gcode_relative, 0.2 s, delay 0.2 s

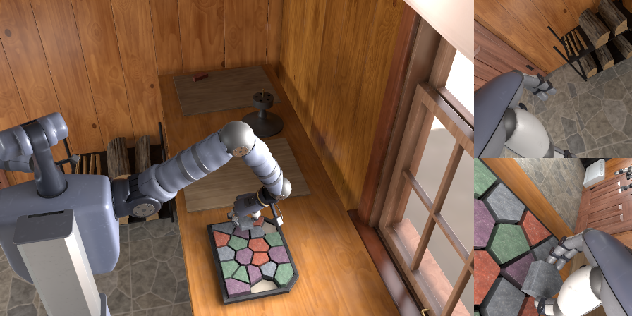R 155 -545 899, 32 -3 -95, 9 100 0, 43, tips 15 16 124, 24 73 125, 7 75 125, -10 42 56, -22 42 51. L 413 83 945, 0 0 -100, -99 -15 0, 85, tips 15 3 125, 24 -97 125, 6 -97 126, -10 -40 66, -21 -39 59. Base. Camera -960 -292 2143, 75 -15 -64, -20 -98 0

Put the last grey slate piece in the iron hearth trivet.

T1 G91 G1 X0.8 Y-34.3 Z-5.1 A0.0 B0.0 C0.0 S28.2
T1 M100 (ring) -0.4 1.2 -0.3
T2 G91 G1 X0.0 Y0.0 Z0.0 A0.0 B0.0 C0.0 S85.3
